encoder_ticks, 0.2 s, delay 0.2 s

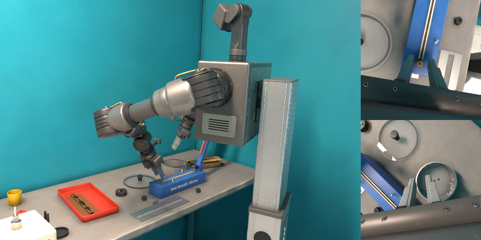R joints 76 67 -104 117 -41 -20 -88, 471 -347 168, 36 27 -89, 60 -80 0, 20. L joints 69 6 -101 87 -49 -5 -124, 417 -91 106, -15 -48 -87, -95 31 0, 30. Torso joints 835. Base. Camera -288 1141 656, 43 -88 -20, -89 -45 4
2914,2814,869,3384,1586,1826,1047,20,2827,2115,902,3039,1488,1988,640,30,835,0,0,2048

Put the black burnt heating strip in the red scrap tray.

2914,2815,869,3384,1587,1826,1046,20,2805,2105,887,3002,1507,1990,609,30,835,0,0,2048
